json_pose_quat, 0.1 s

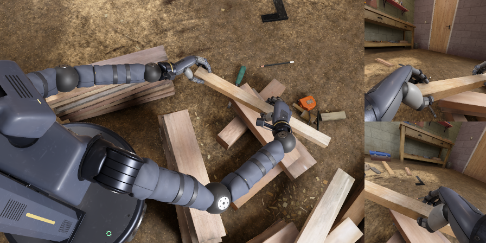R 565 -544 295, 30 42 -86, 95 -11 28, 35, tips 15 21 124, 21 71 125, 4 69 125, -12 67 122, -28 68 109. L 603 -275 298, 9 -78 -62, -94 14 -31, 35, tips 16 -20 125, 22 -68 125, 4 -71 126, -12 -69 122, -27 -68 109. Camera -72 -447 1575, 33 13 -93, 39 -92 1
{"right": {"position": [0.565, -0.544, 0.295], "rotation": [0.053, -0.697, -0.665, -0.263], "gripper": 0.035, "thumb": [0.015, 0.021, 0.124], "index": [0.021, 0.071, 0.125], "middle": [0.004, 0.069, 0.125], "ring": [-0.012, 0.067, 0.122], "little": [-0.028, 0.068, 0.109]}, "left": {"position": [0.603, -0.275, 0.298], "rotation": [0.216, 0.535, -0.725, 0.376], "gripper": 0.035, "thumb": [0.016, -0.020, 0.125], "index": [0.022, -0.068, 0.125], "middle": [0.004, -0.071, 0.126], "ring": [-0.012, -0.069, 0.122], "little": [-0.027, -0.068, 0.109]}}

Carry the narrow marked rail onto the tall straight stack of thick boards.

{"right": {"position": [0.565, -0.544, 0.315], "rotation": [0.050, -0.697, -0.665, -0.264], "gripper": 0.020, "thumb": [0.014, 0.053, 0.113], "index": [0.020, 0.053, 0.120], "middle": [0.004, 0.061, 0.122], "ring": [-0.013, 0.063, 0.120], "little": [-0.028, 0.065, 0.109]}, "left": {"position": [0.603, -0.275, 0.316], "rotation": [0.217, 0.537, -0.724, 0.374], "gripper": 0.020, "thumb": [0.018, -0.053, 0.114], "index": [0.020, -0.054, 0.121], "middle": [0.005, -0.058, 0.122], "ring": [-0.012, -0.062, 0.120], "little": [-0.027, -0.066, 0.109]}}
